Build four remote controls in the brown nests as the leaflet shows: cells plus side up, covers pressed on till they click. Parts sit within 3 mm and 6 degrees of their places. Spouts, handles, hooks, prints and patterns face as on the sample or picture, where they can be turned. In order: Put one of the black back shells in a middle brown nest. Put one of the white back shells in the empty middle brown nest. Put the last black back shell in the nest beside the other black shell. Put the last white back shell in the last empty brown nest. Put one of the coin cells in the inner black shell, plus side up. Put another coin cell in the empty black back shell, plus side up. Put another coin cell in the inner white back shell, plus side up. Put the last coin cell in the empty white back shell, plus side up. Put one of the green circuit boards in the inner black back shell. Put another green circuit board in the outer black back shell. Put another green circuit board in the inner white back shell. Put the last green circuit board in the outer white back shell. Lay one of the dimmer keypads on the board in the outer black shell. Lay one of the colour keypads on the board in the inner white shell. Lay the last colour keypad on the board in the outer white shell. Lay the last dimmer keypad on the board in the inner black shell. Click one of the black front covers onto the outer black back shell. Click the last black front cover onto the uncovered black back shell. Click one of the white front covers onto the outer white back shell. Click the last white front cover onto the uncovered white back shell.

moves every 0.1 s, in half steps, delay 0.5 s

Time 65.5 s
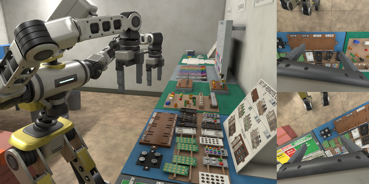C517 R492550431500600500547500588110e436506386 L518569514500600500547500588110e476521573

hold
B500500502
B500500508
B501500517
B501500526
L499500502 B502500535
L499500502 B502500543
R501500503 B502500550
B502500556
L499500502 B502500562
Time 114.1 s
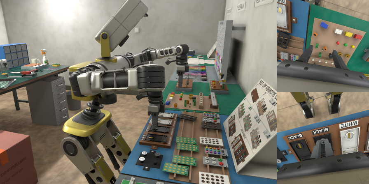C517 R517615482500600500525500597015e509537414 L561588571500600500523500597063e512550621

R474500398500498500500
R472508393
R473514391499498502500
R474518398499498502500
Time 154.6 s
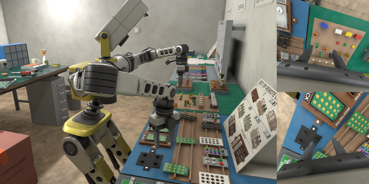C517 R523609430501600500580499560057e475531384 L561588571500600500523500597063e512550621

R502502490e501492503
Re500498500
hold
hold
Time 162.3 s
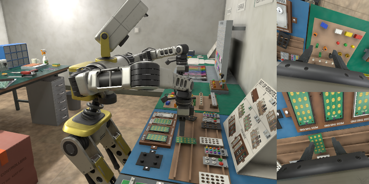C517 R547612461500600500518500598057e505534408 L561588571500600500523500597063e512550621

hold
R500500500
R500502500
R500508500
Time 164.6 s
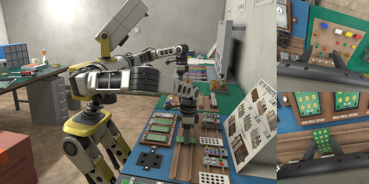C517 R549617456500600500517500599049e504538406 L561588571500600500523500597063e512550621

R478480593500504500500
R476484601500504500500e531484567
R474490605500504500500e530484575
R474496607500504500500
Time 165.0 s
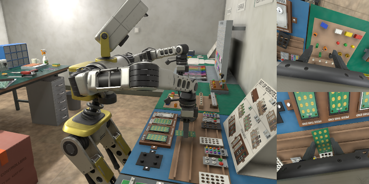C517 R548611460500600500517500599049e504535407 L561588570500600500523500597063e512550621

R474502607500504500500
R473510608502504501500
R472516610502504501500
R474522605
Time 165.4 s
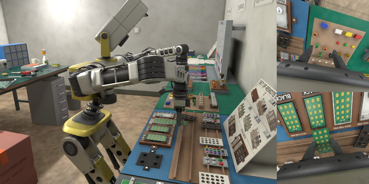C517 R544607480500600500520500598049e509531418 L561588571500600500523500597063e512550621

R477526595500502500500
R484524570
R490520542501502498500
R497514516
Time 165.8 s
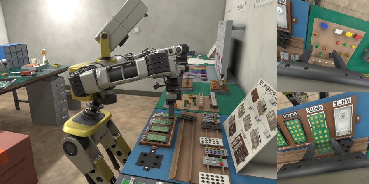C517 R538608503500600500523500597049e515531436 L561588571500600500523500597063e513550621

R499510506
hold
hold
hold
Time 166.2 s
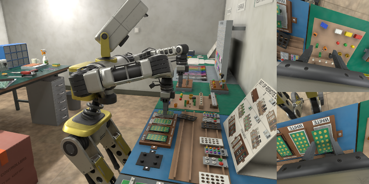C517 R534613521500600499524501597049e517536454 L561588571500600500523500597063e513550621

R501504498
R501508498
hold
R498502499500500500508
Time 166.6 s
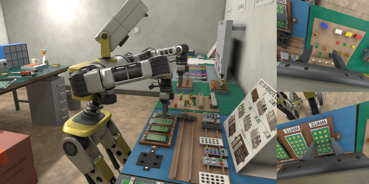C517 R533615522500600500525500597049e518537456 L561588571500600500523500597063e513550621

hold
R500500500
R502496501
R500490500
R502484496
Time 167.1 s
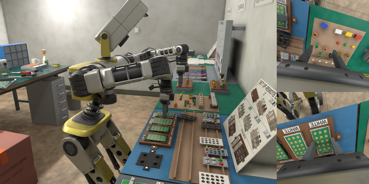C517 R534616522500600500525500597049e518538456 L561588571500600500523500597063e512550621

R502482490
R509482471
R518484451e497480457
R526486428
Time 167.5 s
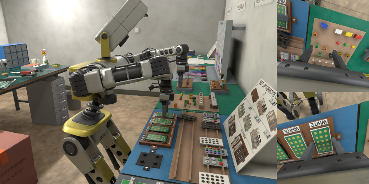C517 R533616522500600500525500597057e518538456 L561588571500600500523500597063e512550621

R529486412
R532486405
R533486403
R534490401499498502500
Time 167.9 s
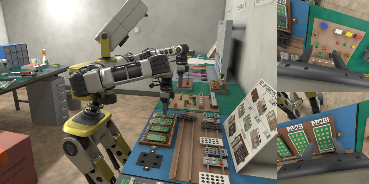C517 R534612519500600500525500597057e517535453 L561588571500600500523500597063e512550621

R535492399
R535496399
R535496399
R535500399e472500441
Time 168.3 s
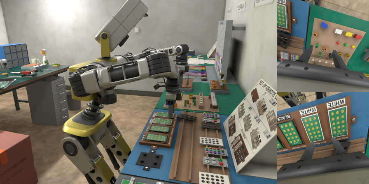C517 R540609502500600500525500597057e516532437 L561588571500600500523500597063e512550621

R536502398
R536506398
R536510396500498500500
R536512396
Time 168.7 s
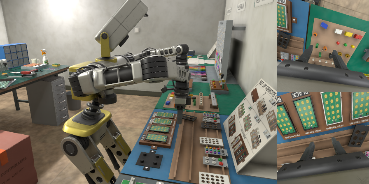C517 R547607481500600500524500597057e511532421 L561588571500600500523500597063e512550621

R535514393
R535516393
R535518395
R533516407
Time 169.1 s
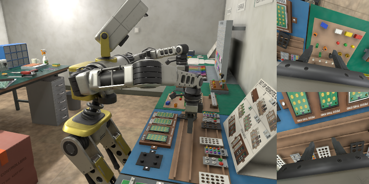C517 R555608459500600500524500597057e506534410 L561588571500600500523500597063e512550621

R528512423
R519508449
R508504473
R504502491
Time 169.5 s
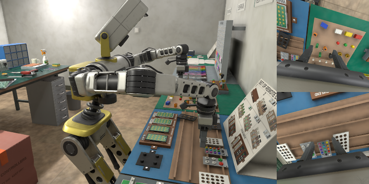C517 R562611436499600501523500597057e501539402 L561588571500600500523500597063e512550621

hold
hold
hold
R497506501e499492502
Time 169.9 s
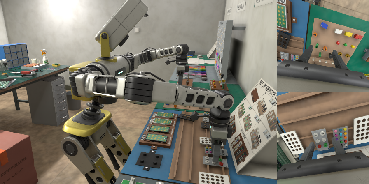C517 R568613419499600501523500597057e501543400 L561588571500600500523500597063e512550621

R497514501e498500499
R500518500e500508500
R500520500e500510500
R500516500e500508500
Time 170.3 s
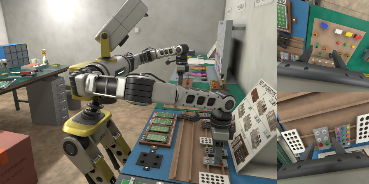C517 R569614418500600500523500597057e501543400 L561588571500600500523500597063e512550621

R500508500e500504500
hold
hold
hold
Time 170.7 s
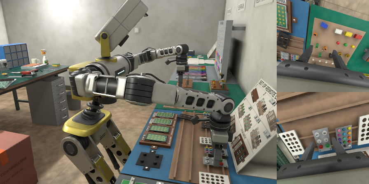C517 R568617418500600500523500597057e501543401 L561588571500600500523500597063e512550621

R500500500500498500489
hold
hold
hold
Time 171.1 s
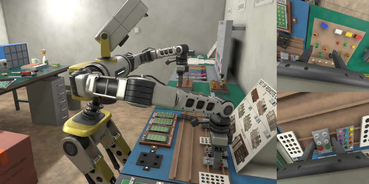C517 R568618418500600500523500597057e501545401 L561588571500600500523500597063e512550621

R500498500
R500490500
R500482500
R499474502
R493470506
R477470518
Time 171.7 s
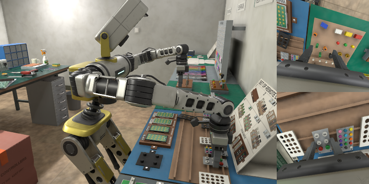C517 R568618418500600500522500598048e501545401 L561588571500600500523500597063e512550621

R461476533500502500500
R444480547
R430480558e469470477
R421484563e470470480
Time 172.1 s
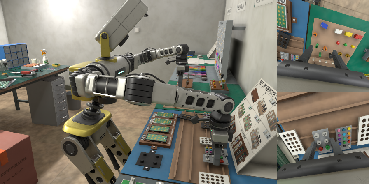C517 R568615418500600500522500598048e501543400 L561588571500600500523500597063e512550621

R418490564500502500500e477474487
R417498566
R417502568
R416510569
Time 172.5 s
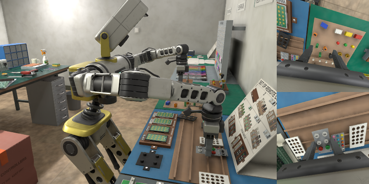C517 R560610425500600500523500597048e496538397 L561588571500600500523500597063e512550621

R416516569
R419522567500502500500e515492516
R427524559e520494520
R445524543e520504518
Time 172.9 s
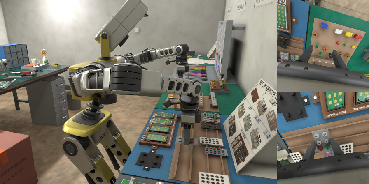C517 R543607438501600500524500597048e491533393 L561588571500600500523500597063e512550621

R466520526e515508511
R486514511e508504506
R496510505
R500504500502500501500
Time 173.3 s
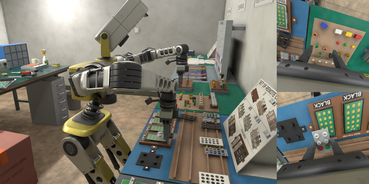C517 R526610453501600500524500597048e491531394 L561588571500600500523500597063e512550621

hold
hold
hold
R500504500
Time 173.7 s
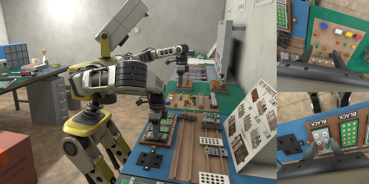C517 R517614460501600499525500597048e495532397 L561588571500600500523500597063e512550621

R500508500
hold
R500504500500500500508
hold
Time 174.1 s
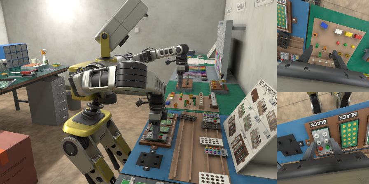C517 R517615460500600500525500597048e495532397 L561588571500600500523500597063e512550621

hold
hold
R500500500
R500496500
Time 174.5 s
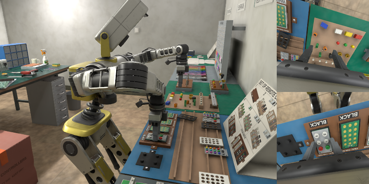C517 R517616460500600500525500597048e495533397 L561588571500600500523500597063e512550621

R500490500
R503484499
R508482497
R527480488
R547482479
R569482470
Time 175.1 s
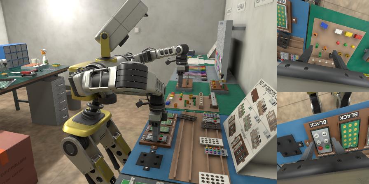C517 R517616460500600500525500597056e495533397 L561588571500600500523500597063e512550621

R585484464499498502500
R592488461e513504510
R595492460e518506515
R596498458e522512519
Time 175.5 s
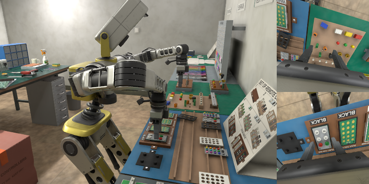C517 R520612459500600500525500597056e494531396 L561588571500600500523500597063e512550621

R598506459499498497500e529520524
R600514458e534526531
R599518457
R590520462
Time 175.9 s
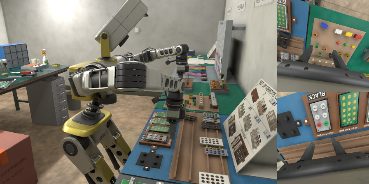C517 R537609451499600500524500597056e495532397 L561588571500600500523500597063e512550621

R576518468501498498500
R549512478
R527506488
R511502496498500499500
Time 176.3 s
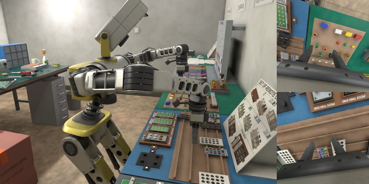C517 R558610442500600500523500597056e501536402 L561588571500600500523500597063e512550621

hold
hold
hold
R502508501
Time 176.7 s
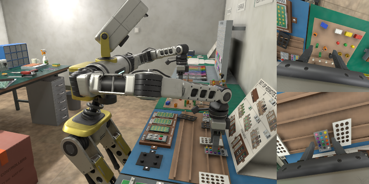C517 R573613435499600501522499598056e507543410 L561588571500600500523500597063e512550621

R502516501
R500520500
R500518500
R500514500
